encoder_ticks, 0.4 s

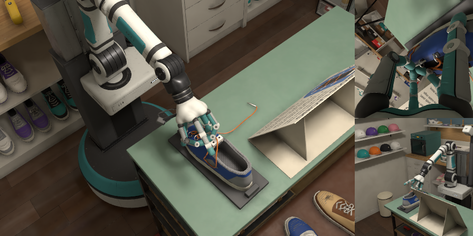R joints -1 -5 116 -15 26 -72, 634 -18 124, 69 -10 -72, 12 99 -2, 3, tips 0 -9 132, 103 -33 138, 7 9 133, -6 6 133, -99 -32 139. Torso joints 454. Base. Camera 1087 -420 1114, -48 33 -81, 66 75 -8
2038,1994,3369,1879,2340,1231,3,0,-9,132,103,-33,138,7,9,133,-6,6,133,-99,-32,139,454,0,0,2048

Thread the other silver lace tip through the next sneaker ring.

2053,1989,3326,2004,2339,1054,1,0,-6,130,106,-34,135,5,7,131,-4,5,131,-100,-33,138,454,0,0,2048
